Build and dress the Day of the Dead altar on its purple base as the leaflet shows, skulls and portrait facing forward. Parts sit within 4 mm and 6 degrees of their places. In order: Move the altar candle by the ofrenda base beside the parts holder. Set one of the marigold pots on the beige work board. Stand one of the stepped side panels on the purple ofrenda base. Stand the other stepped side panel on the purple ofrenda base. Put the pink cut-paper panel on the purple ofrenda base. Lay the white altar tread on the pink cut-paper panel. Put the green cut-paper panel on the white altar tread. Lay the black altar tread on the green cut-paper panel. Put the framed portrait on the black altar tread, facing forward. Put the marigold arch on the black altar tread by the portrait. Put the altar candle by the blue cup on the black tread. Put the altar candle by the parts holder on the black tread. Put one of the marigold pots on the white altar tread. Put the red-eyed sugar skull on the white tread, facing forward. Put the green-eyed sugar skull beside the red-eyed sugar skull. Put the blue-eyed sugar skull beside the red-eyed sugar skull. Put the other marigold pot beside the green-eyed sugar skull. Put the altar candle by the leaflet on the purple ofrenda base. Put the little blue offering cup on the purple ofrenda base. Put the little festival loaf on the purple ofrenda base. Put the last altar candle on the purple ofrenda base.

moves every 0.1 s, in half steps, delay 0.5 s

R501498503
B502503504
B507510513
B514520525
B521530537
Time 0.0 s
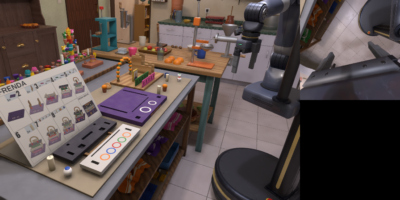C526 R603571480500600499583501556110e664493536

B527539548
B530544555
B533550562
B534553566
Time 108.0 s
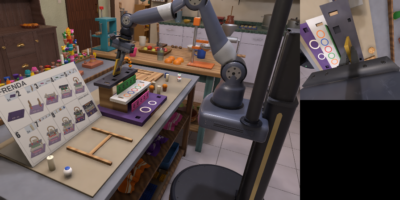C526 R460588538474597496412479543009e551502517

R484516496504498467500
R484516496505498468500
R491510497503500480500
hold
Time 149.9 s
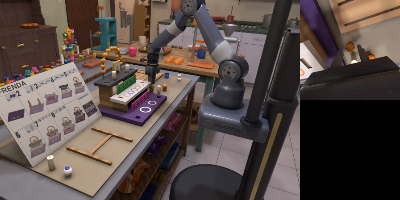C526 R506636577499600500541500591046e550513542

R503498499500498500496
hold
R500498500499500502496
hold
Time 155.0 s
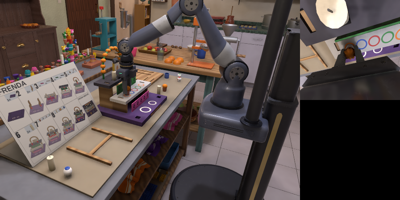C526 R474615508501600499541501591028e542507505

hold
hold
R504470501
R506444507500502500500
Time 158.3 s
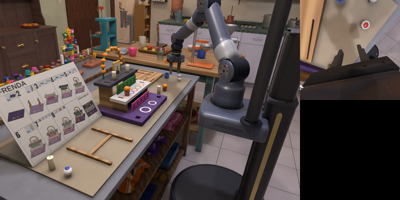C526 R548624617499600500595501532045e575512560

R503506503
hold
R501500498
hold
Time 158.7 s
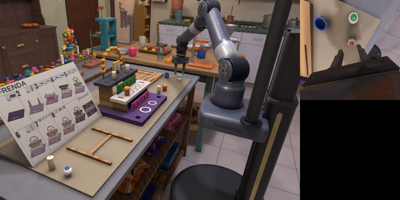C526 R556630630499600500598501519045e578518568

hold
hold
hold
R499498497
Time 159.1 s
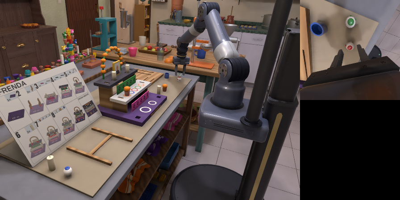C526 R556631630500600501598500518045e578519568

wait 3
R501522498
R501542496499502502500
R501548496
R501540498500502500496
R500526500
R500512500
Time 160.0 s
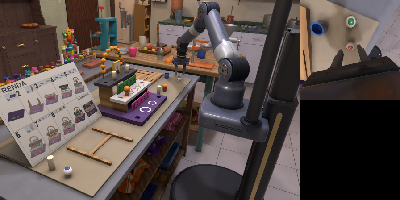C526 R556633630500600501598500518045e578520569

R501504498
hold
hold
R501498498502500501496
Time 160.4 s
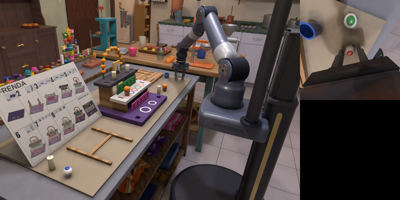C526 R556641630500600500599500517041e577525572

hold
R503498499500500500496
hold
R500500500500500500496
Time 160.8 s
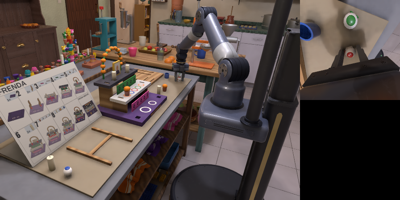C526 R556642630500600500599500517041e577525572

hold
R501498498500500500496
R501498498
R501498498500500500496
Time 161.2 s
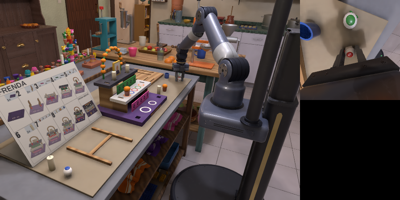C526 R557642630499600500599500517034e577525572

R500500500500500500505
hold
R501498498
hold
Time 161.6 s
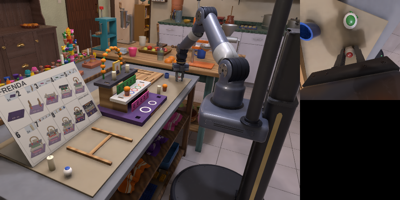C526 R556642630500600500599500517030e577525572

hold
R498488495500498500500
R493478489500494500500
R487476483500484500500
R485478477500474500500
R481478470500466500500
R475474463500464500500
R469472457500462500500
R468470454500462500500
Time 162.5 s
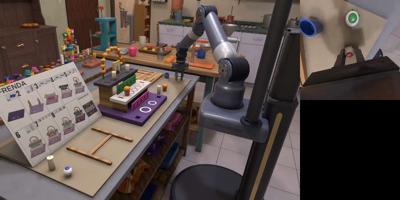C526 R554638627500600500597500526030e576522570

R465470451500462500500
R464470448500464500500
R464470446499464502500
R462472446499464502500
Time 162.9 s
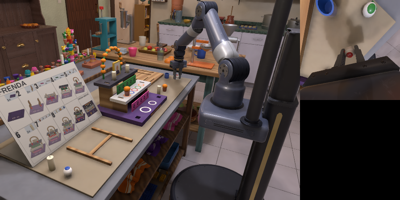C526 R549634620500600501588500548030e574516564

R459472442500462500500
R458472440498462499500
R456472439498464499500
R456474439500464500500
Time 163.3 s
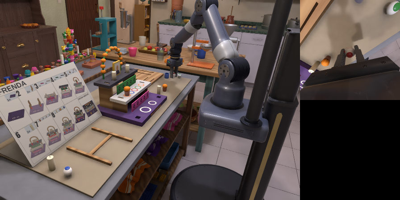C526 R541627609499600501571500571030e571510556

R456474439500464500500
R455474437499462502500
R455476437499464502500
R454476434500464500500
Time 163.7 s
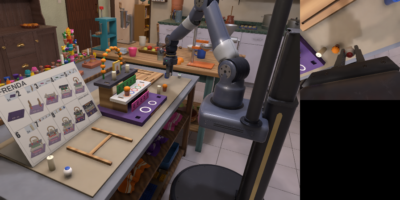C526 R532621596500600500548500588030e568504547

R454478434500462500500
R454480434498462499500
R455482437498464499500
R454482439499464502500
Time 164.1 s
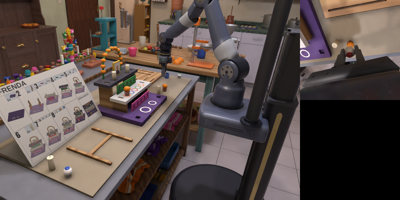C526 R521615580499600501518499598030e566500537

R455484437499462502500
R457486437500462500500
R457488442500462500500
R459490444499464502500
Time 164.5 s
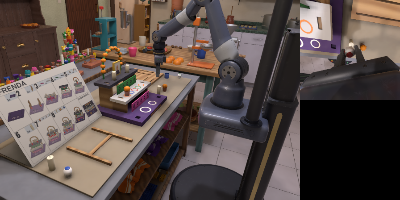C526 R512612568500600500493500600030e563498529

R461494443499464502500
R461496445500462500500
R462496448498462499500
R465498451498464499500
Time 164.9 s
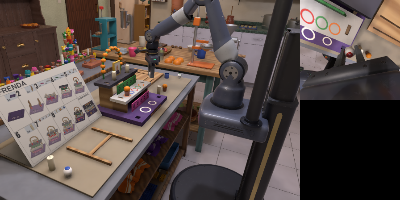C526 R502609554500600501464499593030e560498523

R468500454499464502500
R471504457499464502500
R473506462500464500500
R476508466500464500500
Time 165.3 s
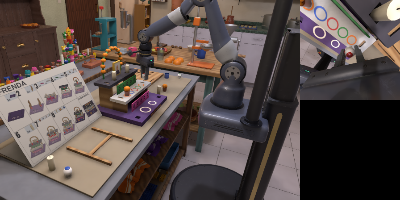C526 R493608542500600500439500579030e556499518

R482508472499470502500
R488508481499476502500
R492512486500484500500
R495516492500492500500
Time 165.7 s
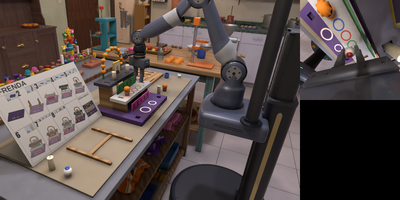C526 R486609532499600500420499559030e552500514

R498512495
R501506498
R502502501
hold
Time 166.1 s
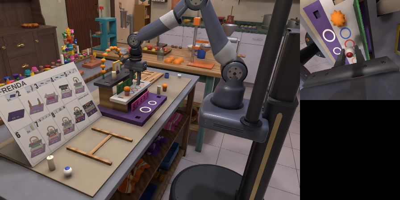C526 R482612527499600500410499543030e549502513

hold
hold
hold
hold
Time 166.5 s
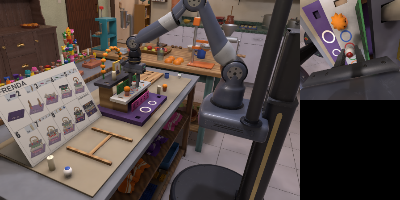C526 R482613526499600500409499542030e548503513

R504498501
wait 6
R502508501
R504518501
R502516501
R502508501
R502504501
R502502501500500500513
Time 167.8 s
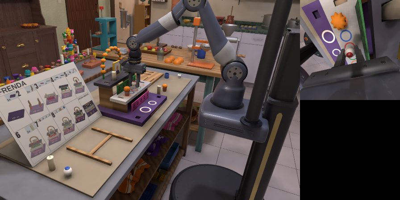C526 R482614527499600500409499542030e548503513

hold
hold
hold
hold
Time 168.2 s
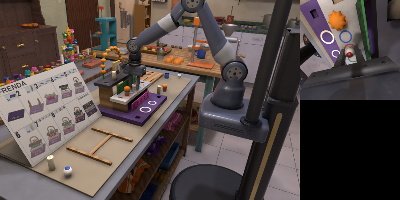C526 R482617527499600500409499542030e546504513

hold
R504480506
R509464512500504500500
R516462521500514500500
R522468532500522500500
R531474548500530500500
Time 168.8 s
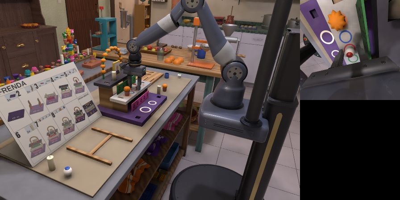C526 R482617527499600500409499542043e546504513

R541478562500536500500
R548486573500538500500
R551492581500538500500
R554498584500536500500
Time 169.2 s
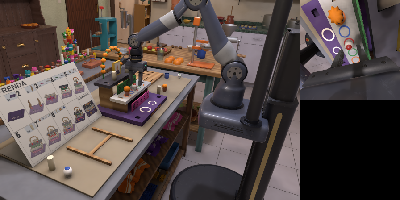C526 R485609532499600500415499553043e551501514

R557504587500536500500
R559508590501534498500
R561512590501534498500
R559514590502534501500
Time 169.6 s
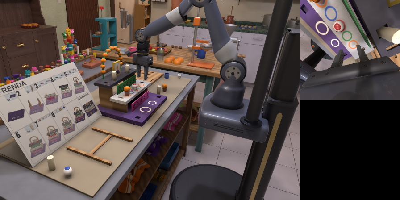C526 R496607549499600500434499575043e558498520

R559516590502534501500
R559516588500532500500
R557518589501530498500
R557518589503530499500
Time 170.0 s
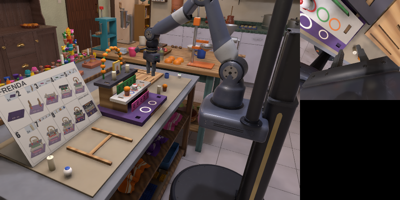C526 R507608566499600500453500588043e562498528

R557520587502530501503
R557520587500530500500
R557520589500532500500
R556520586500532500500
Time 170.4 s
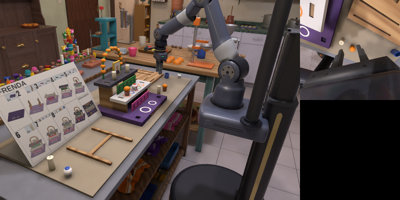C526 R519612586499600500476500597043e565501539

R557520587503534499500
R557522587503536499500
R556522585500536500500
R556522585500536500500
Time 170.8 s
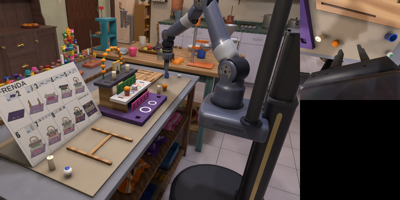C526 R533617609499600500503500600046e569507550

R553522581502536501500
R546520572503536499500
R542520565501536498500
R533518550500530500500
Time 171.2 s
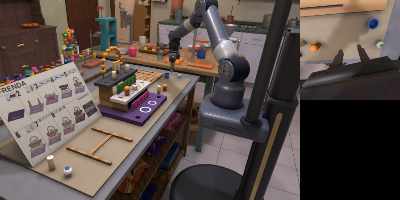C526 R544622626499600500527500596046e573515563

R524514534502526501500
R517512523502518501500
R512510515500510500500
R505508508
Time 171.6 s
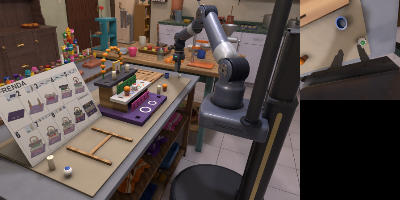C526 R555627643500600500552500585046e578526573

R501504503
R501502498
hold
hold
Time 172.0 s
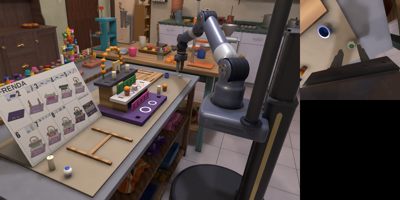C526 R559630649499600500564500577046e580531577

hold
hold
R499498497
R497498497
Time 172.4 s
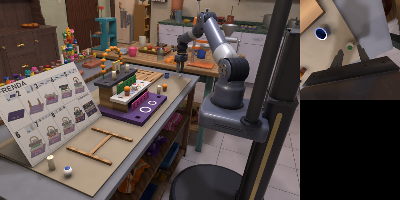C526 R559631649499600500564500577046e580532578

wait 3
R501520496
R501542496
R501548498
R501538498502502501496
